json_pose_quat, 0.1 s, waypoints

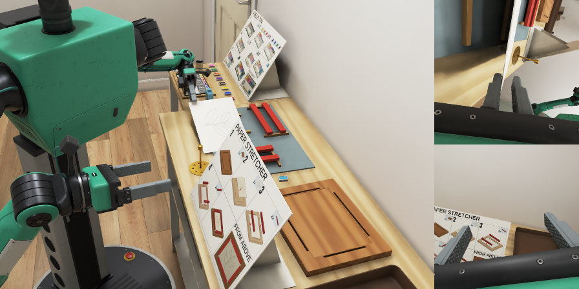R 532 -135 438, 41 91 -7, 88 -37 31, 110. L -42 571 96, 75 -51 -43, 35 -25 90, 16. Base. Camera 1054 -566 968, -54 63 -56, 75 66 2
{"right": {"position": [0.532, -0.135, 0.438], "rotation": [0.277, -0.544, -0.489, -0.622], "gripper": 0.110}, "left": {"position": [-0.042, 0.571, 0.096], "rotation": [0.470, 0.749, 0.394, 0.251], "gripper": 0.016}, "base": [0.000, 0.000, 0.000]}

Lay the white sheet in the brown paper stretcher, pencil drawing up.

{"right": {"position": [0.533, -0.135, 0.438]}, "left": {"position": [-0.040, 0.569, 0.109], "rotation": [0.472, 0.750, 0.388, 0.253], "gripper": 0.003}, "base": [0.000, 0.000, -0.001]}
